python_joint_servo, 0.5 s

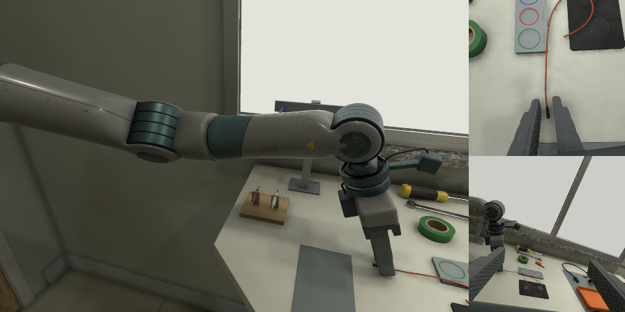R joints -2 35 48 128 -88 69 -38, 507 -449 287, 87 49 -7, 49 -83 25, 128. L joints 64 -9 -56 54 -138 81 12, 762 -159 16, 28 -23 -93, -63 -78 0, 19. Torso joints 662. Camera 364 -347 407, 41 79 -46, 89 -46 0
right.servo_j([-0.027, 0.617, 0.838, 2.241, -1.539, 1.201, -0.662])
right.gripper.move(0.128)
left.servo_j([1.125, -0.159, -0.982, 0.945, -2.404, 1.409, 0.208])
left.gripper.move(0.019)
torso.move(0.662)

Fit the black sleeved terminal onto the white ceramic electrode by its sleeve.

right.servo_j([-0.027, 0.618, 0.838, 2.242, -1.540, 1.201, -0.661])
left.servo_j([1.123, -0.144, -0.984, 0.991, -2.410, 1.428, 0.227])
left.gripper.move(0.000)
